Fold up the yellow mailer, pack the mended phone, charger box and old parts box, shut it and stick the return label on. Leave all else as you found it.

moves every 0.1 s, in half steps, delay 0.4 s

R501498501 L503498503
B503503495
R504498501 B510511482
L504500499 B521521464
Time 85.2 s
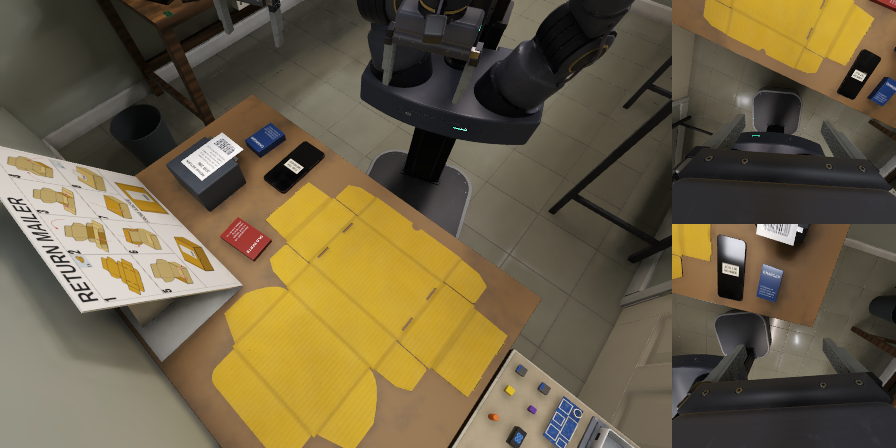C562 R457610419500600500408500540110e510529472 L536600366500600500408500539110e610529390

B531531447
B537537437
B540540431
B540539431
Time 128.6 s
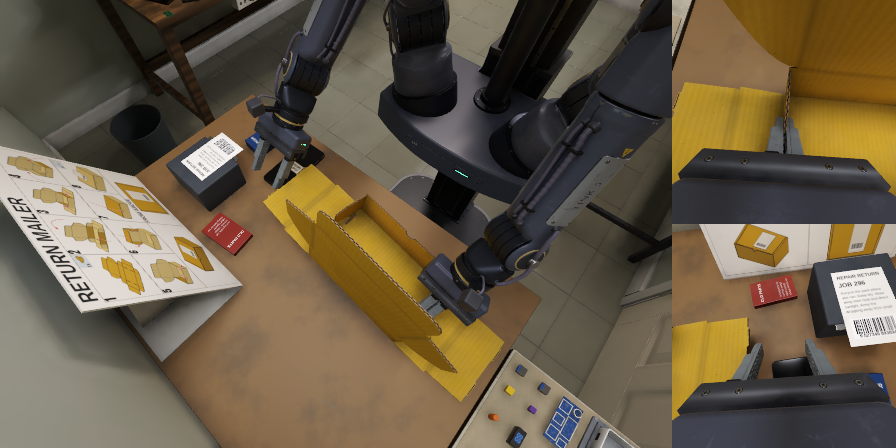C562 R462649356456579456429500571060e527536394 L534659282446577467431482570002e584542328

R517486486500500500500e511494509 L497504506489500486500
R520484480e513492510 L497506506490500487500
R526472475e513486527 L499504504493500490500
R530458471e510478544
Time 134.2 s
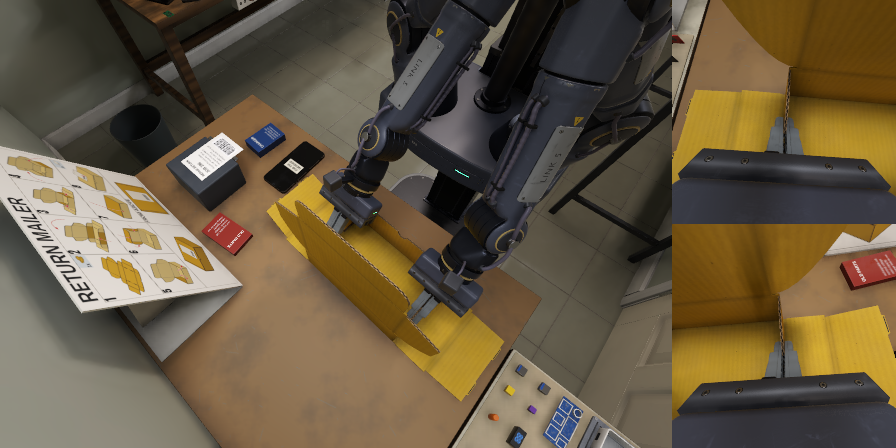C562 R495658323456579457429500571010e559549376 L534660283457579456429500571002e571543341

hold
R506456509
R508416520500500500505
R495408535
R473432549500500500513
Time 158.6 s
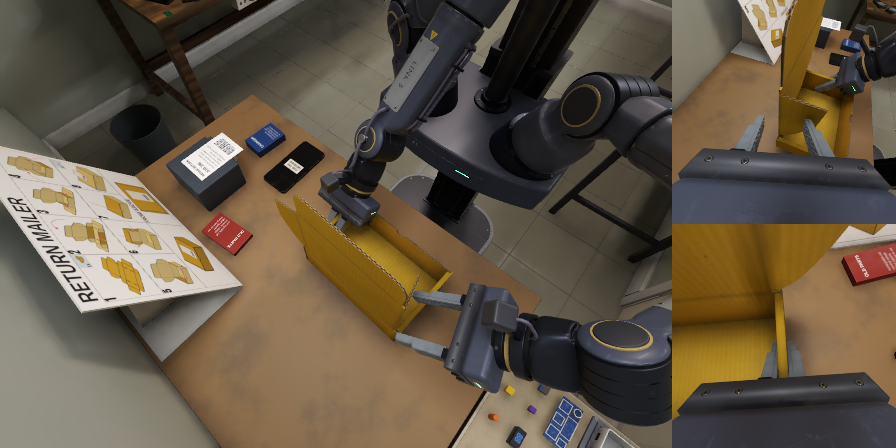C562 R494659324458580457429501571009e557549375 L525623277434564539552501586056e634590284

L477500517
L484500513
hold
hold
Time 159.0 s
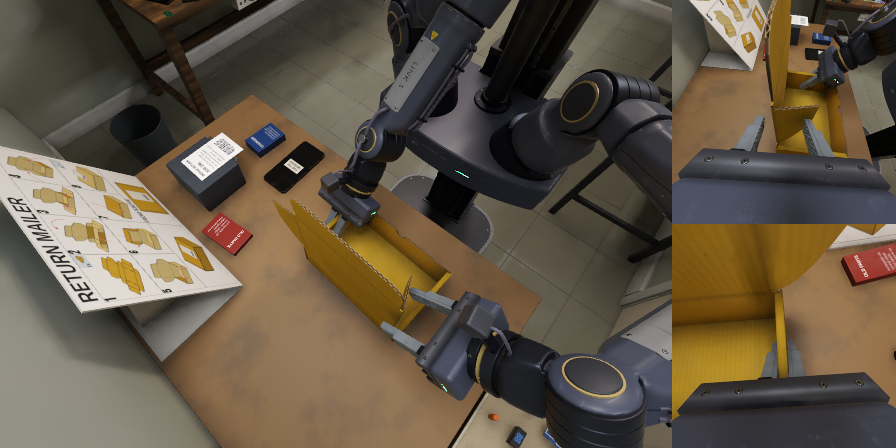C562 R494659324458580457429501571009e557549375 L521623280445564554570500571056e623593282

L497500503
L497500503500500500460
L499498504500500500460
L499498504499500501490
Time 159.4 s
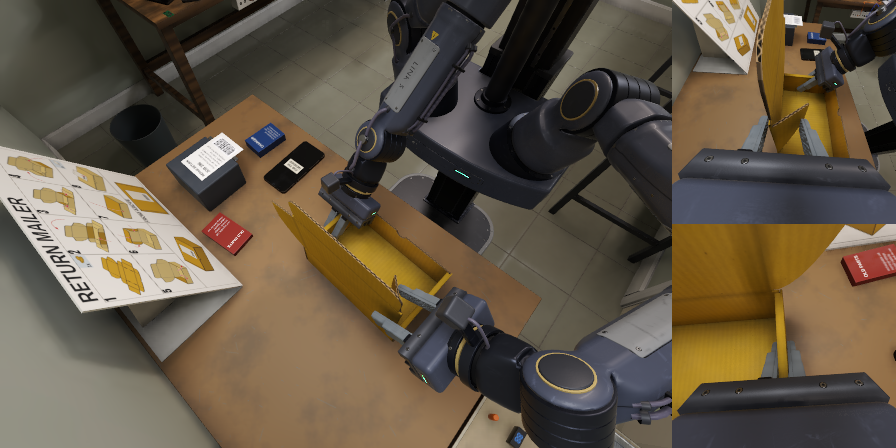C562 R494659324458580458429500571009e557549375 L519623281446565554571500570045e621593282

L500498503499500501492
L500500503500500500495
hold
L497500503500498500480
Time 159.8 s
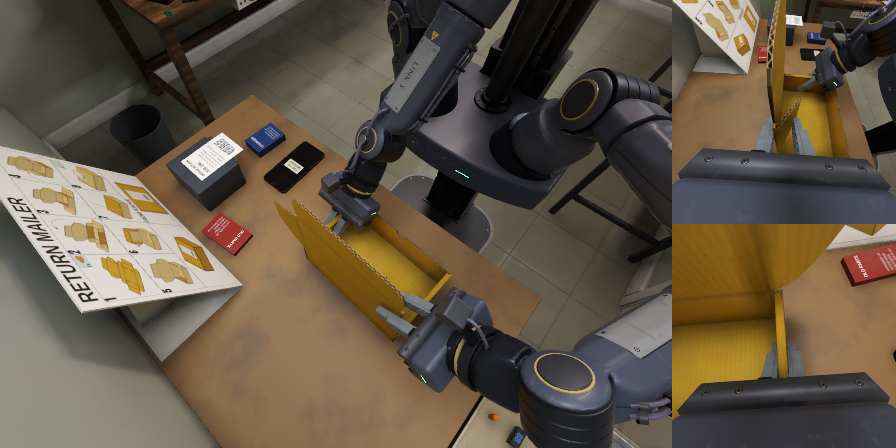C562 R494659324458580458429500571009e557549375 L518623282446565554571500570009e621593282

hold
L500498503
hold
hold
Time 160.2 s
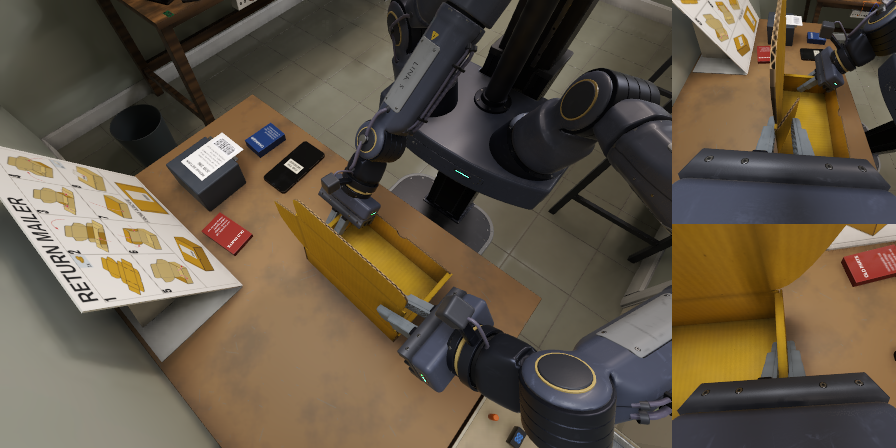C562 R494659324458580458429500571009e557549375 L518623282446564555571500570015e621593282

hold
R500502500
R499500501496500504526
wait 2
R501502501497500503500
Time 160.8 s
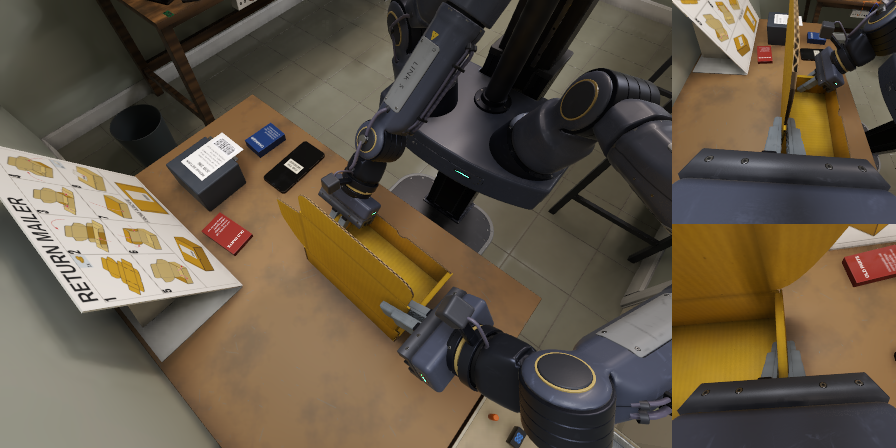C562 R494659324458580457429500570009e557549375 L518623282446565555571500570006e621593282

hold
hold
R501496504
R511466514 L499502501
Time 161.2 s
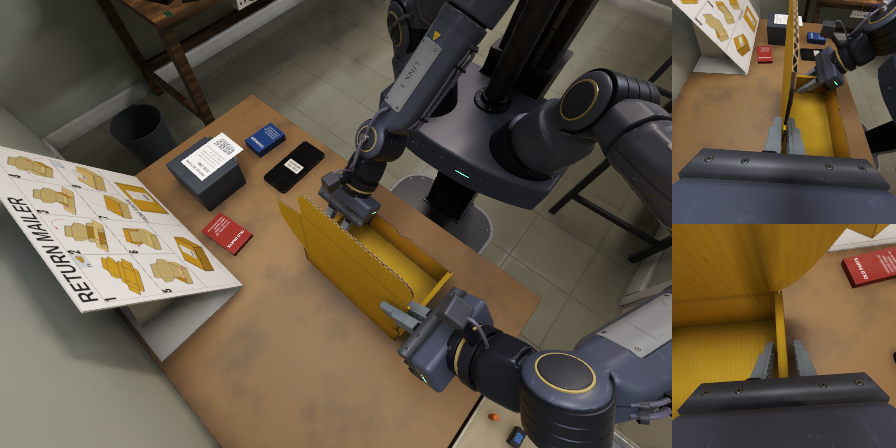C562 R494659324457579457429500570035e558549375 L518623282447565555571500570006e621593282

R522428526
R527406536500500500500 L501502504
R521412547503500497522
R499440565511498489500
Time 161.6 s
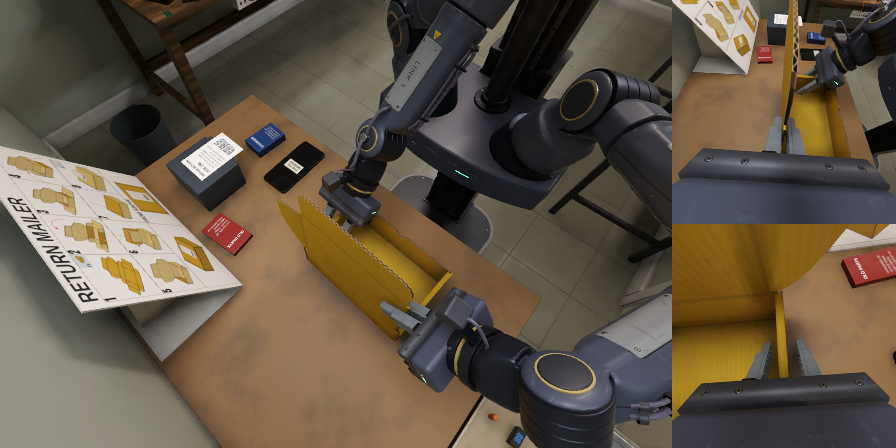C562 R496655325457579456429500570035e559547377 L518624281446564555571500570006e621593282

R478468583520498483540
R461484597524498479535
R460492599526496478540
R460500596524496476500
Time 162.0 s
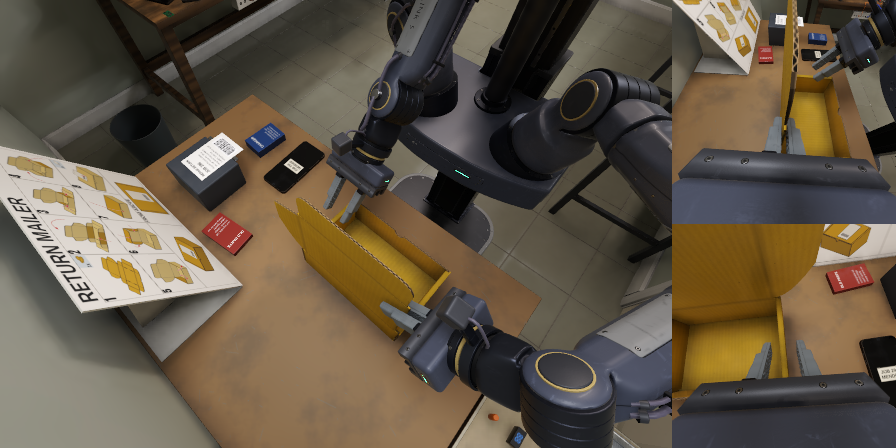C562 R499641334460582459429500570042e549532400 L518624282446564554571501571006e621593282

R457506593526496475500
R448516584527496476500
R441528574527496476500
R439538569528496475500
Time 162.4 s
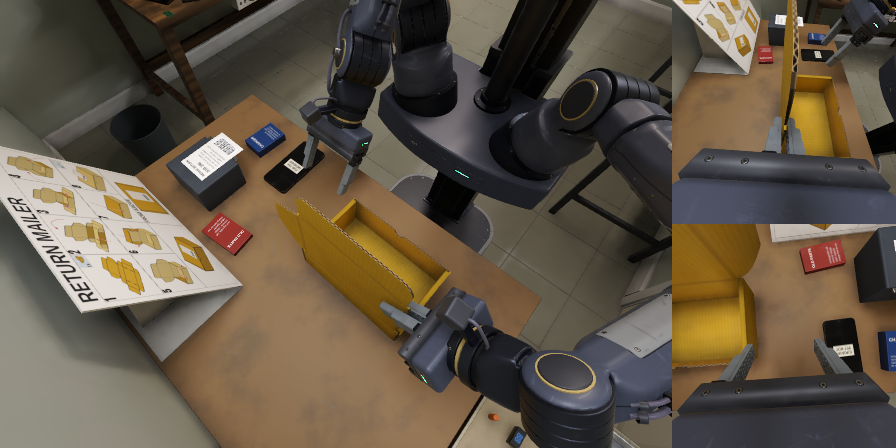C562 R491639353474593473427499568097e524528421 L518624282446564554571500571006e621593282

R442540560524496476500
R457550545517498483500
R476556527511498492500
R491538511
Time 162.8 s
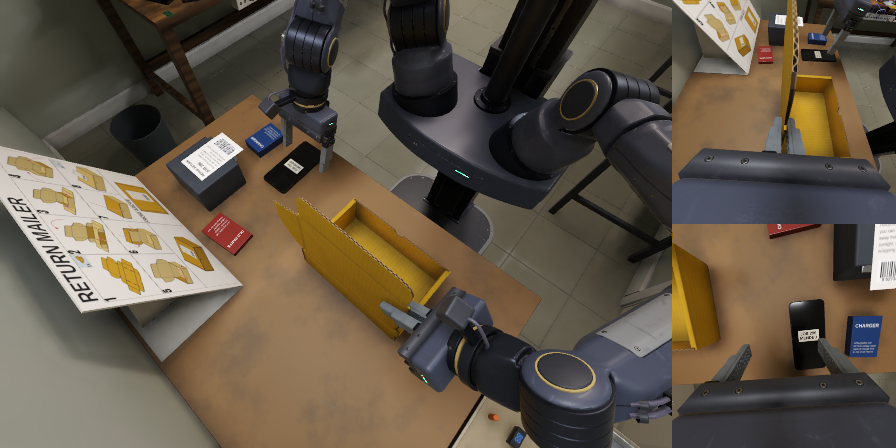C562 R480644369492599491425500566097e513532424 L518624282446564554571500571006e621593282

hold
R501500501
hold
R501504501
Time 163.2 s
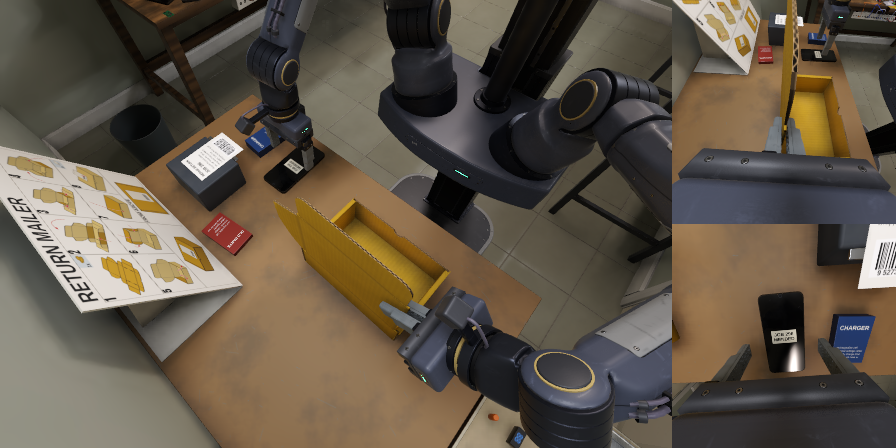C562 R473654375500600500424500565097e505537417 L518624282446564554571500571006e621593282

R503522503
R504542504500498500500
R504542504
R503528503
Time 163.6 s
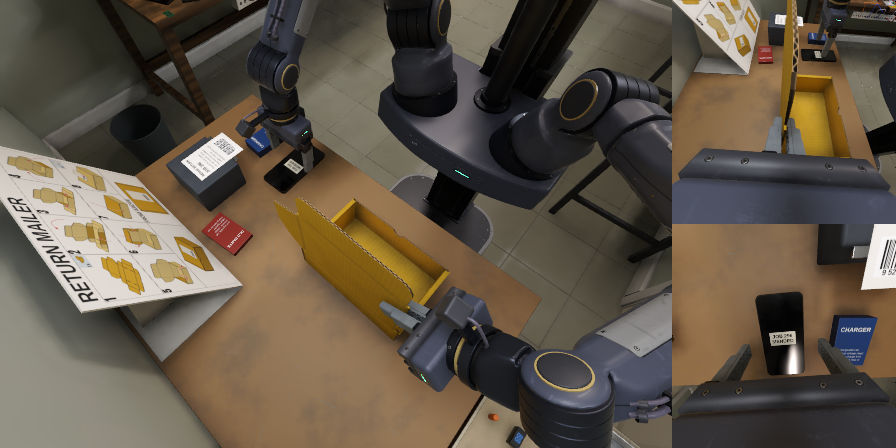C562 R474654375500600500424500565097e505537417 L518624282446564554571500571006e621593282

R501514501
R501508501
hold
hold
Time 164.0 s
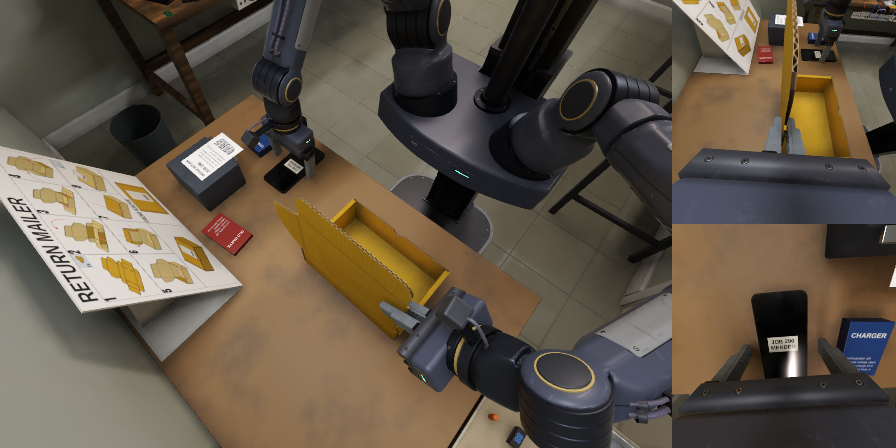C562 R474662375500600500423500564097e502540412 L518624282446564554571500570006e621593282

R501500501500500500468
hold
hold
hold
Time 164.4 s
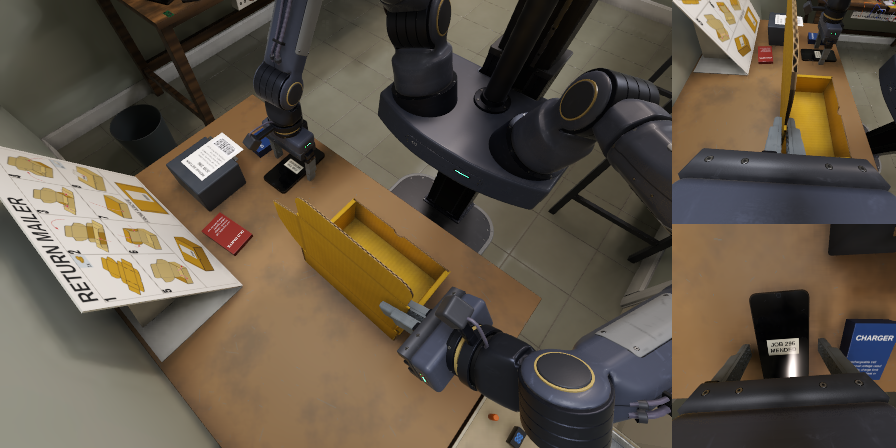C562 R474663375500600500423500564097e501540412 L518624282446564554571500570006e621593282

hold
hold
hold
hold
R500464500500498500490
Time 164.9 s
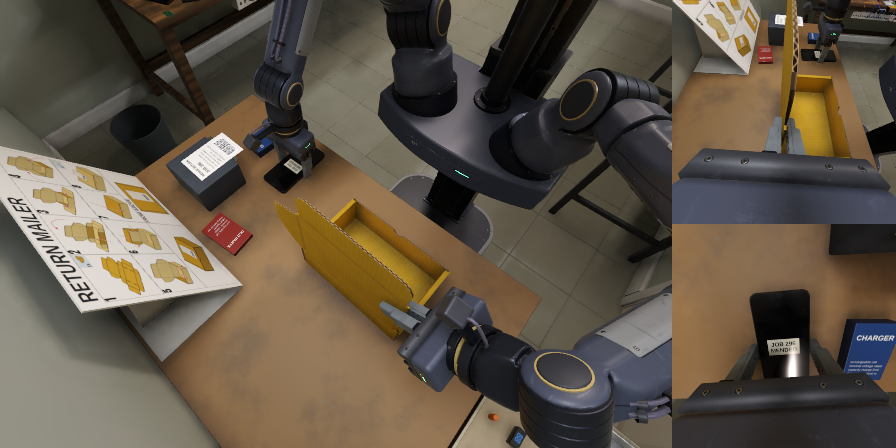C562 R474663375500600500423500564072e501540412 L518624282446564554571500570006e621593282

R500430497500494500500
R499420482500482500500
R500432466500470500500
R500448458500464500500
R502458456500462500500
R500464455500460500500
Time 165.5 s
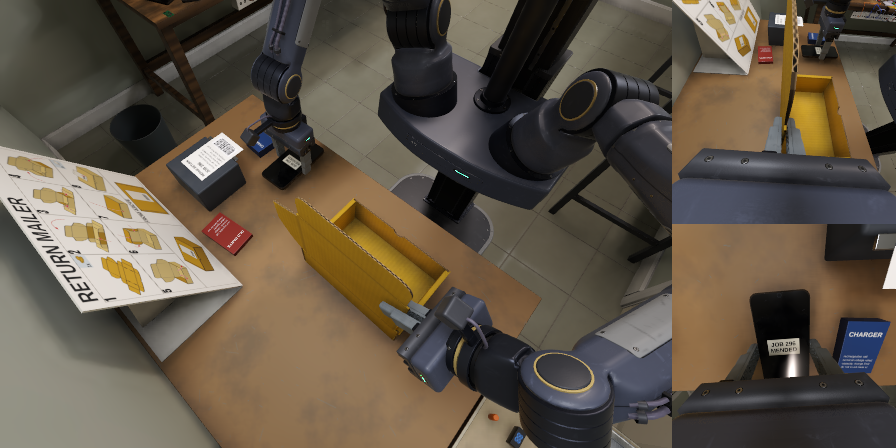C562 R474654375500600500421500562072e505536417 L518624282446564554571500570006e621593282

R503466455500460500500
R509470455497462500500
R519476453497462500500
R532484449500460500500
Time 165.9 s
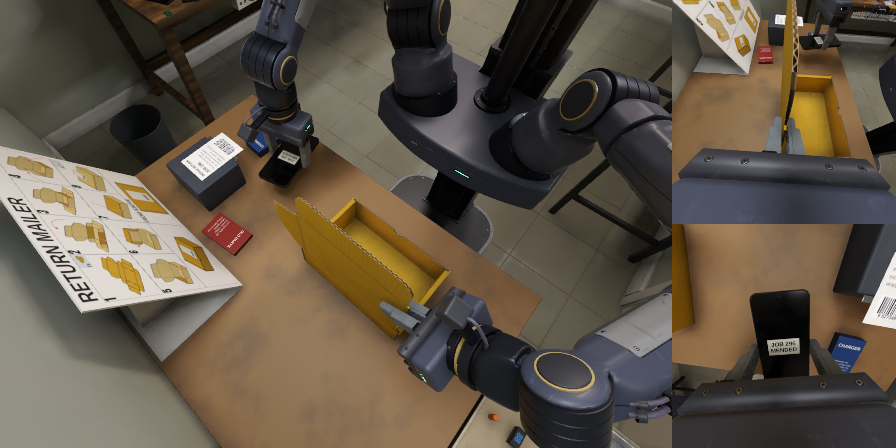C562 R474644366500600500408500539072e506536417 L518624282446564554571500570006e621593282

R544492448500460500500
R553496445500462500500
R557496444499462501500
R557498444500462500500
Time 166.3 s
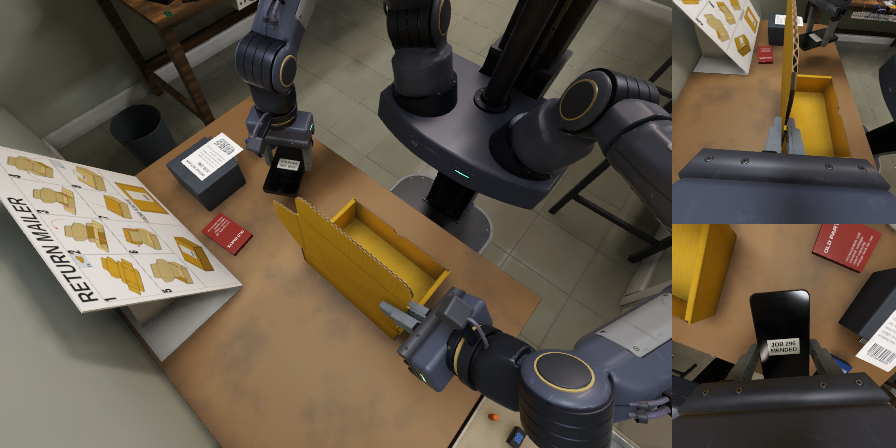C562 R478639354500600500400500508072e506537414 L518624282446564554571500570006e621593282

R557498444499460499500
R557498444499460499500
R557498444499460501500
R557498444499460501500
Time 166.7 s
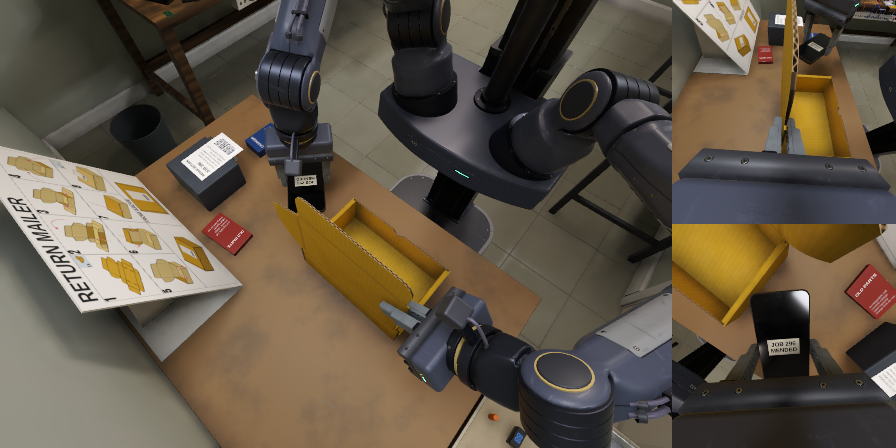C562 R487638344500600500401500485072e507538407 L518624282446564554571500570006e621593282

R557498444500460500500
R556498445500462500500
R556500445500462500500
R559508437499466499500
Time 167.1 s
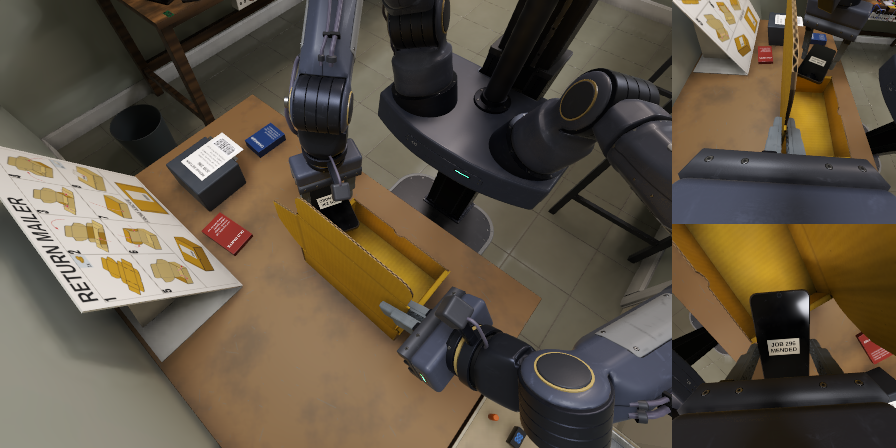C562 R499638332500600500410500457072e508541399 L518624282446564554571500570006e621593282

R554520433499472499500
R540544444499484501500
R523568461499494501500
R510584482
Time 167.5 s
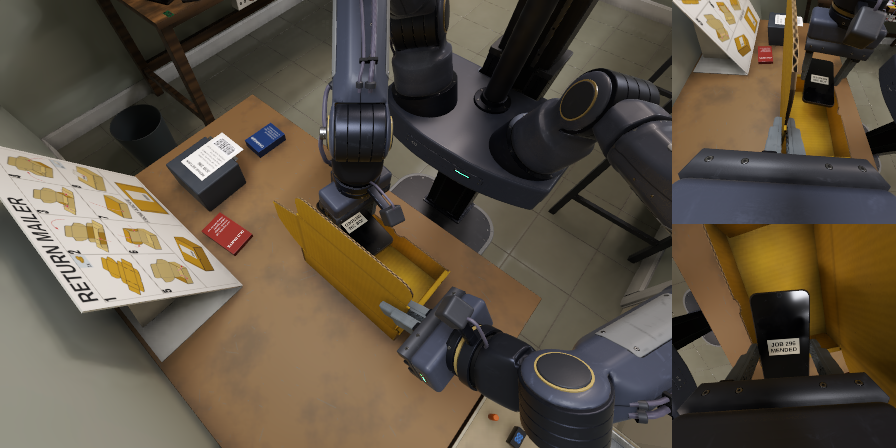C562 R510639320500600500425500434072e511546389 L518624282446564554571500570006e621593282

R501582496
R499560504
R500536503
R500516503
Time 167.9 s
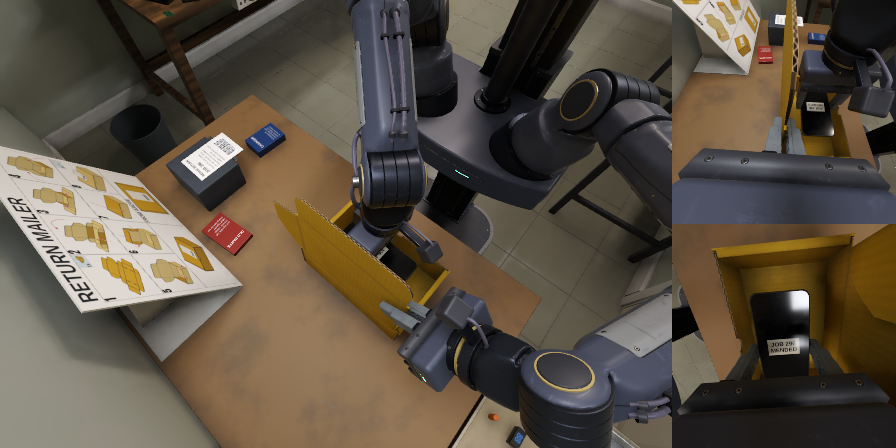C562 R518650309500600500432500427072e513554377 L518624282446564554571500571006e621593282

R500508503500500500512
hold
R500500503
hold
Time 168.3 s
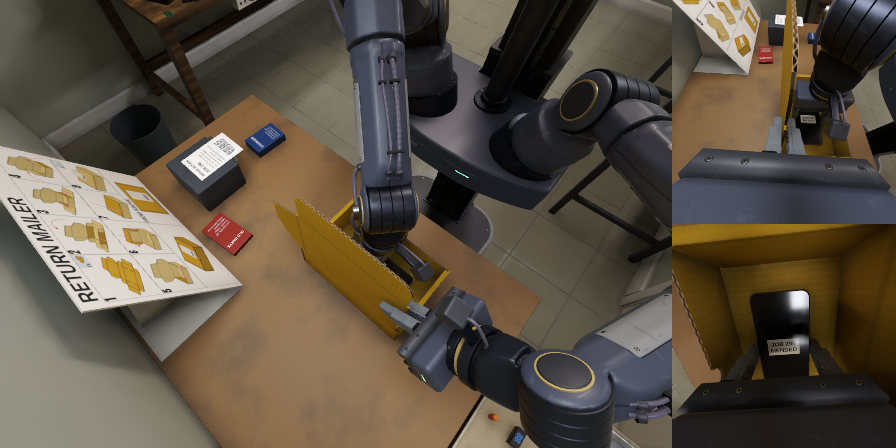C562 R518661309500600500432500427072e512558374 L518624282446564554571500571006e621593282

hold
hold
hold
hold
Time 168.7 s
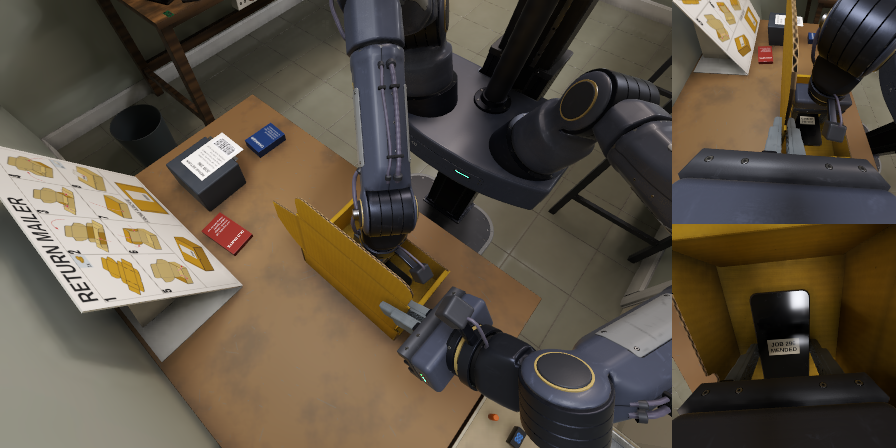C562 R518662309500600500432500427084e512559374 L518624282446564554571500570006e621593282

R503454506
R506410511
R504386518499504499500
R497400531500508500500
R478432552500520500500
R463470570501532499500
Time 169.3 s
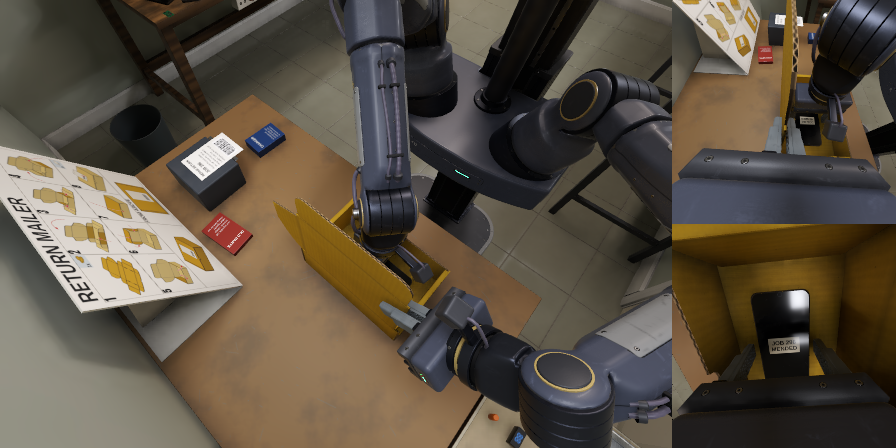C562 R518656309500600500432500427084e513554377 L518624282446564554571500570006e621593282

R451492582501540499500
R453496583500540500497
R453498586500540500497
R453498583500538500500
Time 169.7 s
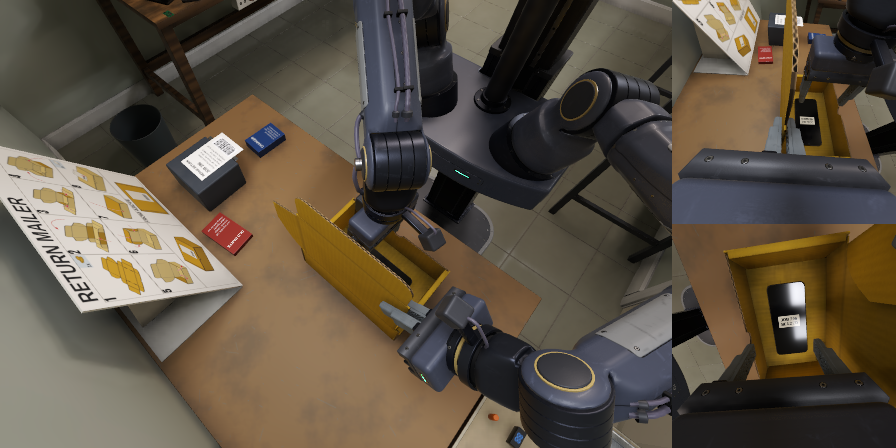C562 R516639317500600499425500434084e512545389 L518624282446564554571500570006e621593282

R451498584503538500500
R453498583503538500500
R453498583500538500500
R453498583500540500500
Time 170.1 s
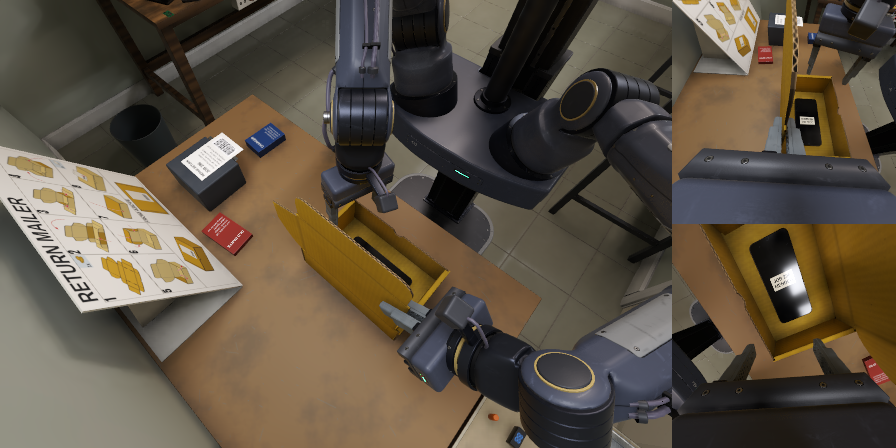C562 R506639334500600499409500458081e510538403 L518624282446564554571500570006e621593282

R451498584500540500500
R450500577500538500500
R447504572500538500500
R444506566503538500500
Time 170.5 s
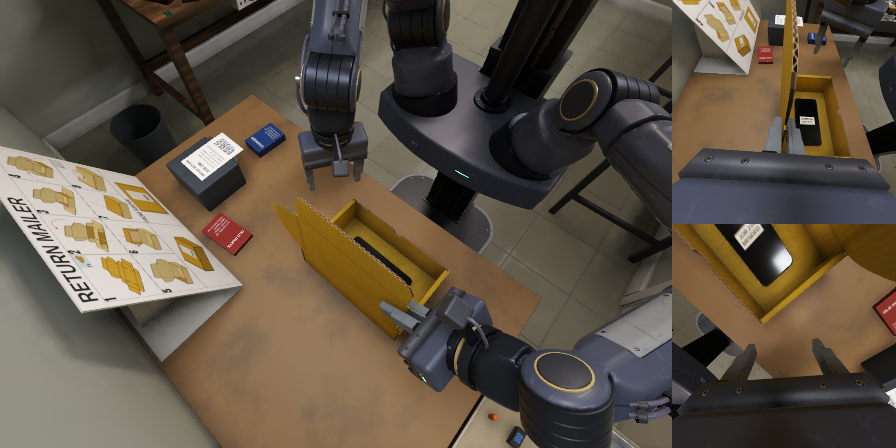C562 R496638350500600500401500484081e510534415 L518624282446564554571500570006e621593282

R439508563501540501500
R439510560500538500500
R439510560500540500500
R437510559500540500500
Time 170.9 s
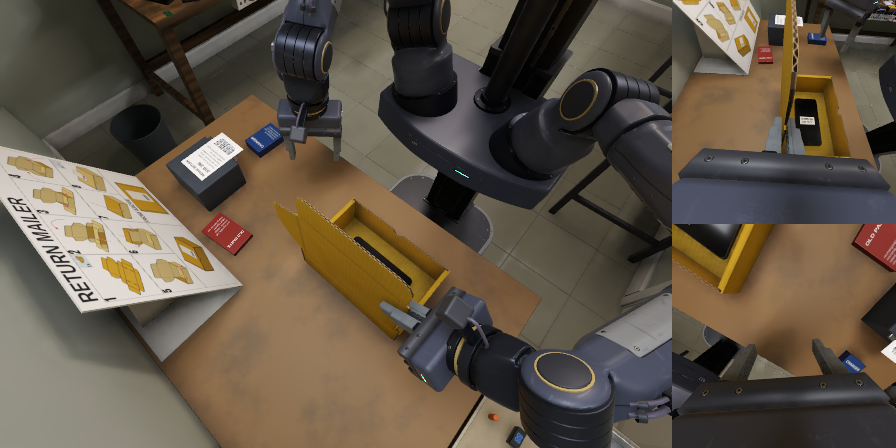C562 R485639366500600499401500512081e510533424 L518624282446564554571500570006e621593282

R437508559500540500500
R437508559501538501500
R439510560501538501500
R440514559500538500500
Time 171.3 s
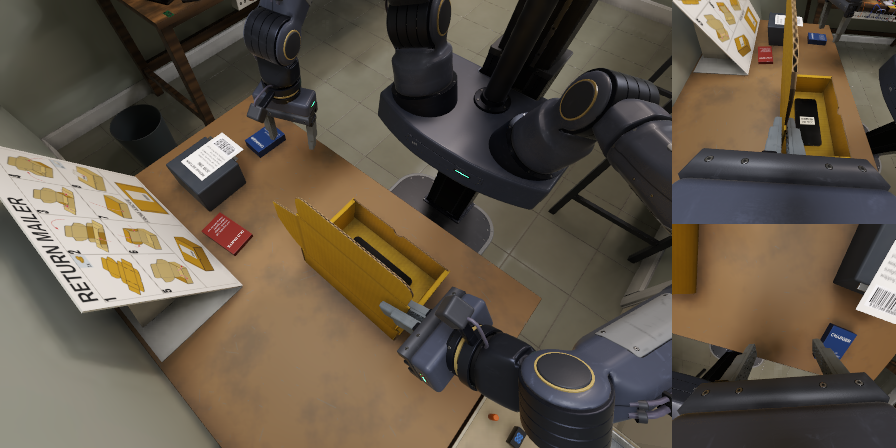C562 R473641378500600500408500540081e508533428 L518624282446564554571500570006e621593282

R454532545500528500500
R471546528500518500500
R487538515
hold
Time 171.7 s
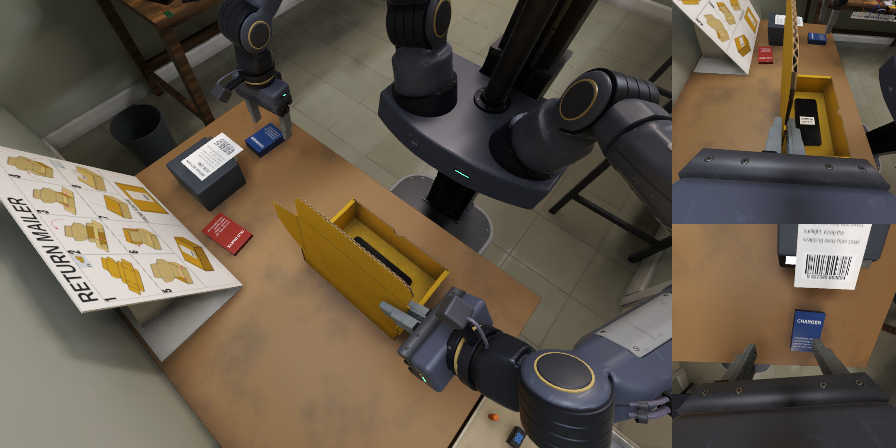C562 R460643390500600500422500563081e505535430 L518624282446564554571500570006e621593282

hold
hold
hold
R501498501500502500500
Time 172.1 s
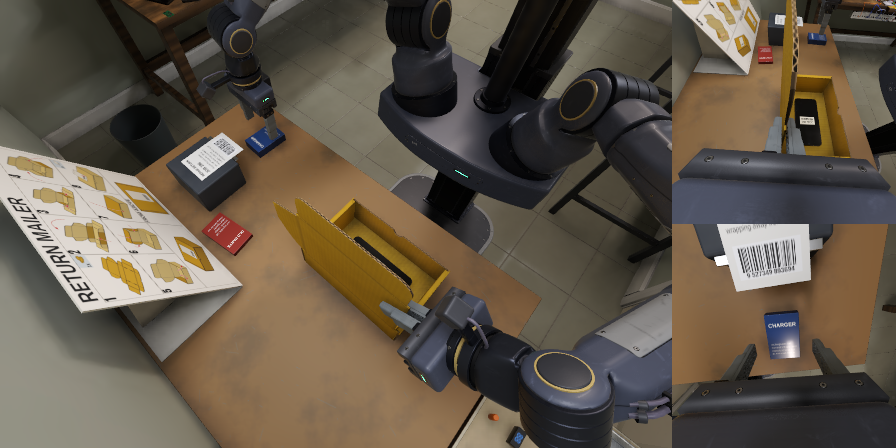C562 R454651395501600500430501572081e501537427 L518624282446564554571500570006e621593282

R503512500
R503536500500500503500
R503546500
R503536500
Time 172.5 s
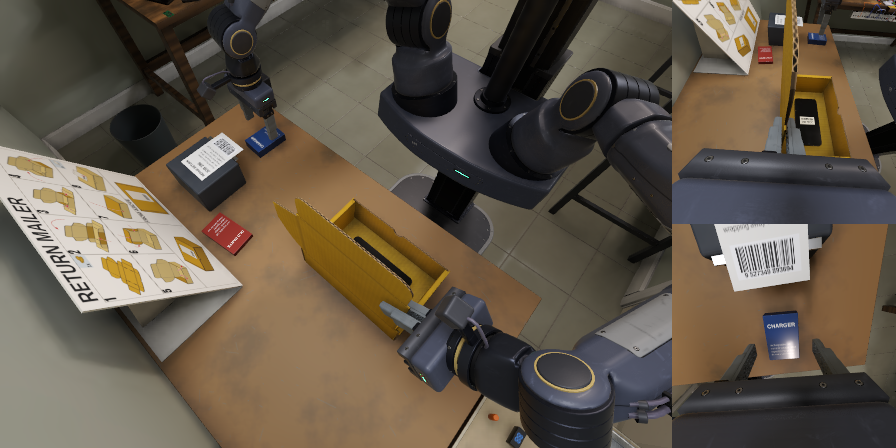C562 R454650395501600500430500572081e501537427 L518624282446564554571500570006e621593282

R501526499
R501520501
R500518503
R501512501
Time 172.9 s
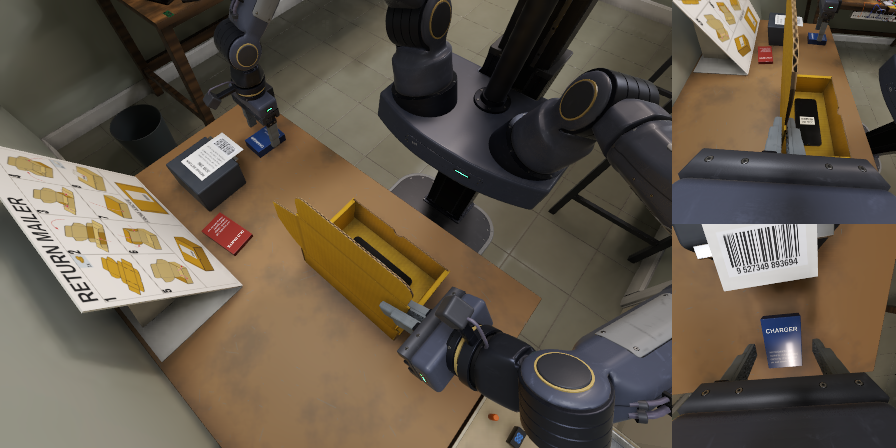C562 R455658395500600500430499572081e497540424 L518624282446564554571500570006e621593282

R500506500
R501502501
hold
hold
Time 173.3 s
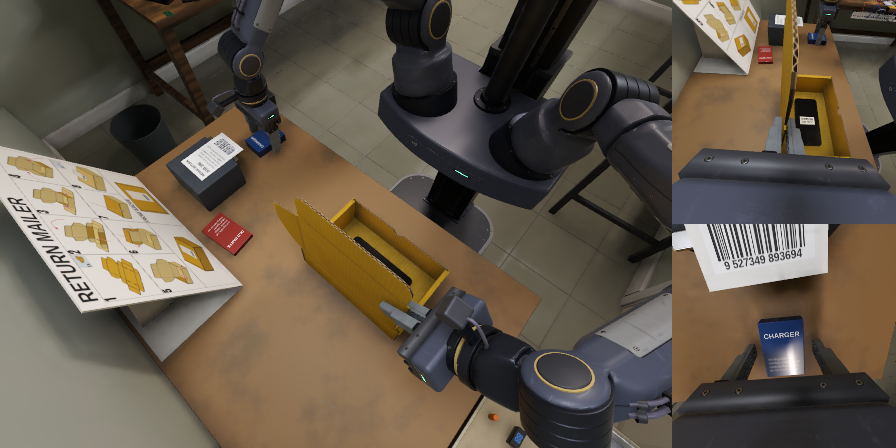C562 R455662395499600500430499572081e495541422 L518624282446564554571500570006e621593282

R501498501500500500468
hold
hold
hold
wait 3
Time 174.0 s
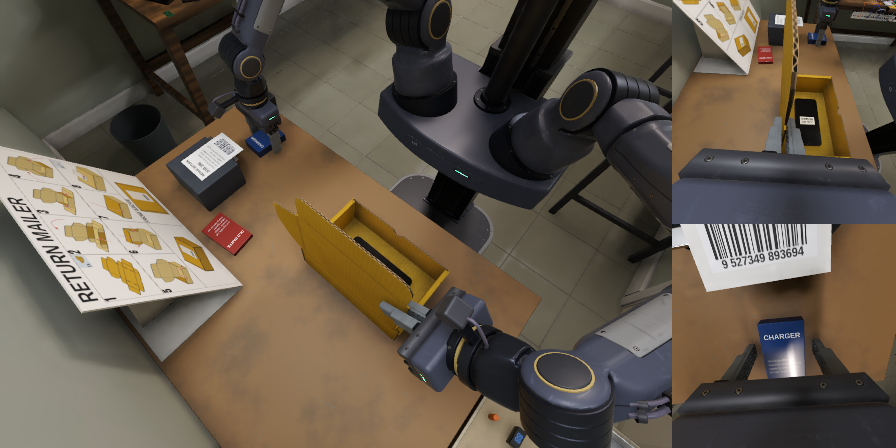C562 R455662395499600500430499572081e495542422 L518624282446564554571500570006e621593282

hold
hold
R501500501500500500490
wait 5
R501466499
R504436493
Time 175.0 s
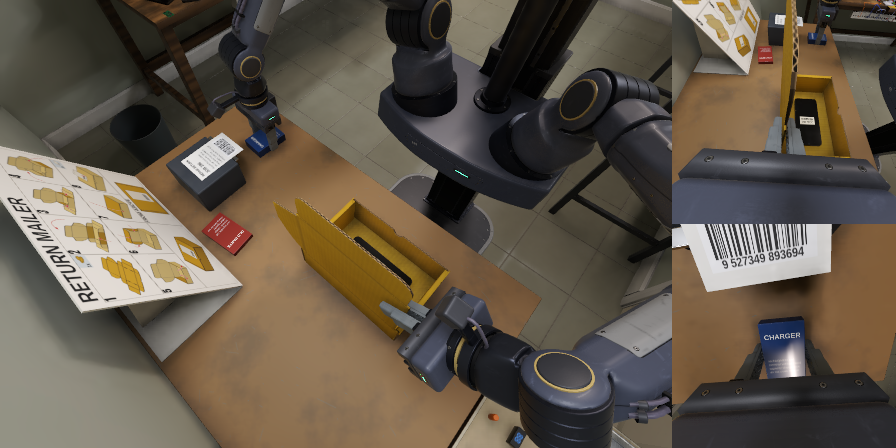C562 R455662395499600500430499572055e495542422 L518624282446564554571500570006e621593282

R512428469
R523440441
R530454420
R535464410500498500500
R535470407
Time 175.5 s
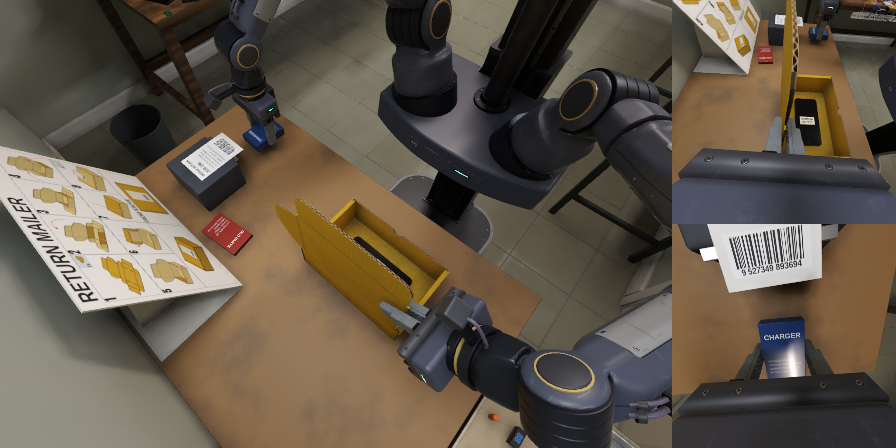C562 R456652392499600500430499572055e500538425 L518624282446564554571500570006e621593282

R536470406
R538468401499498499500
R539470406
R546476407499498501500
